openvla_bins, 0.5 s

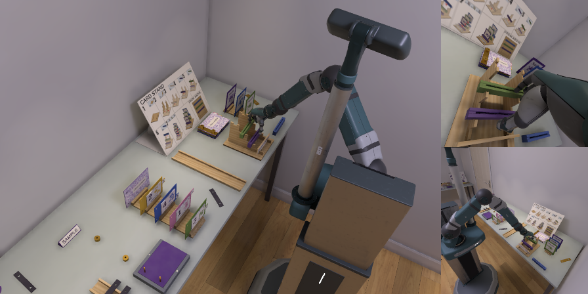R 169 -99 1800, -9 70 71, -51 -64 57, 49, tips 16 3 125, 15 90 125, 7 44 75. Base. Camera 1279, 7 -72 -69

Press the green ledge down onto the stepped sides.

128 131 130 128 128 128 133 128 128 128 129 128 128 128 128 128 128 128 128
